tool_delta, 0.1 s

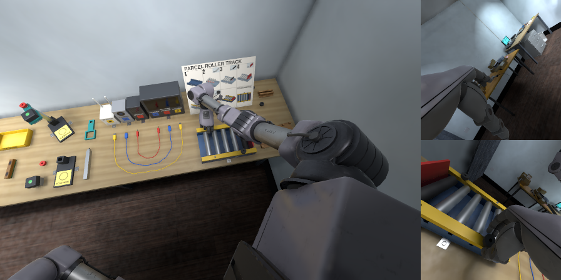R -4 845 425, -1 100 0, 9 0 -100, 33, tips 15 23 124, 23 71 126, 5 70 125, -11 40 66, -27 38 59. L -487 627 -348, 4 89 -45, 36 41 84, 96, tips 15 12 123, 26 -105 124, 5 -106 125, -16 -106 122, -40 -102 103. Base. Head -60 68. Camera 924, 0 93 38, 100 0 0

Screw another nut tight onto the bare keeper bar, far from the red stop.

R500501499500502483499t500499500i500500500m500500500r500500500l500499500 L500500500500500500500t500500500 B500500500
